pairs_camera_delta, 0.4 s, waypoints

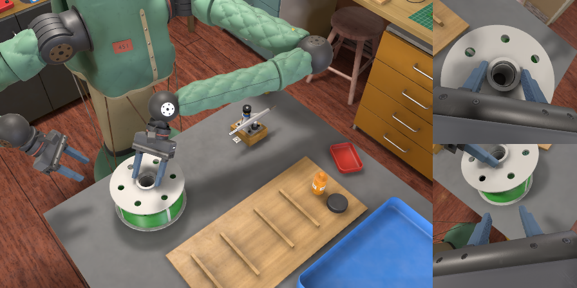R -377 69 1279, 70 49 52, -7 77 -64, 51. L -196 95 1290, -25 95 17, -93 -29 24, 61. Camera 1168, 0 -64 -77

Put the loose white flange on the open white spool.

R: position x=+0 y=+0 z=+0 rotation rx=-0.1 ry=+0.5 rz=-0.4 | L: position x=+0 y=+6 z=+8 rotation rx=+0.0 ry=-0.1 rz=-0.7 grip=-4
